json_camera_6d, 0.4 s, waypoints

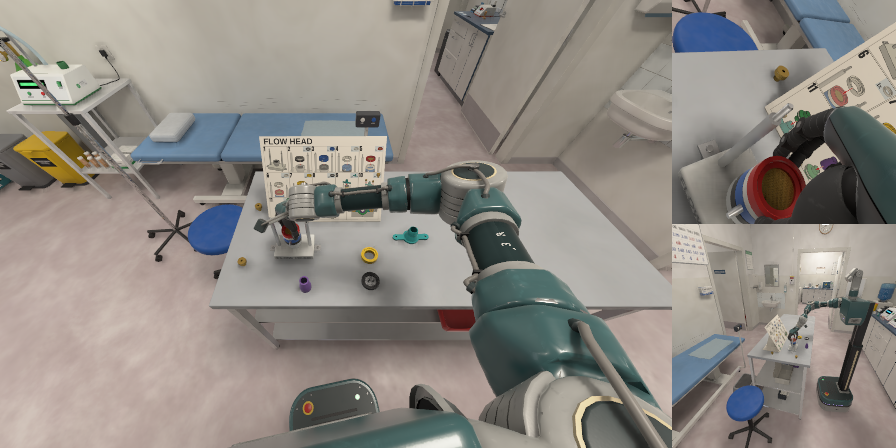R -142 16 694, -1 62 78, -57 -64 51, 49, tips 15 14 125, 24 77 126, 6 78 125, -10 43 56, -22 42 51. Base. Head -10 52. Camera 1514, 0 -62 -79
{"arm": {"position": [-0.142, 0.016, 0.694], "rotation": [-0.820, 0.444, -0.361, -0.572, -0.643, 0.509], "gripper": 0.049, "thumb": [0.015, 0.014, 0.125], "index": [0.024, 0.077, 0.126], "middle": [0.006, 0.078, 0.125], "ring": [-0.010, 0.043, 0.056], "little": [-0.022, 0.042, 0.051]}, "base": [0.000, 0.000, 0.000], "head": [-0.174, 0.899]}

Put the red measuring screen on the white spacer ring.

{"arm": {"position": [-0.142, 0.017, 0.694], "rotation": [-0.820, 0.444, -0.360, -0.572, -0.643, 0.509], "gripper": 0.054, "thumb": [0.015, 0.011, 0.125], "index": [0.024, 0.080, 0.126], "middle": [0.006, 0.081, 0.125], "ring": [-0.010, 0.043, 0.056], "little": [-0.021, 0.041, 0.051]}, "base": [0.000, 0.000, 0.000], "head": [-0.174, 0.899]}
